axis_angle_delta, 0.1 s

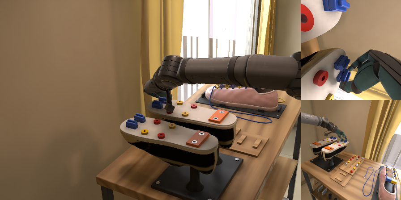R 640 35 179, 2 -71 -70, 100 2 1, 19, tips 12 17 104, 12 60 105, 6 38 53. Base. Camera 142 851 612, 50 -76 -42, -85 -53 -6

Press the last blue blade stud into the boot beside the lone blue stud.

position: 0.0 0.0 1.7; rotation: 0.97 0.24 0.01 0.3; gripper: 2.3; thumb: 0.0 0.0 0.0; index: 0.0 0.2 0.0; middle: 0.0 -0.1 0.6
base: 0.0 0.0 0.0
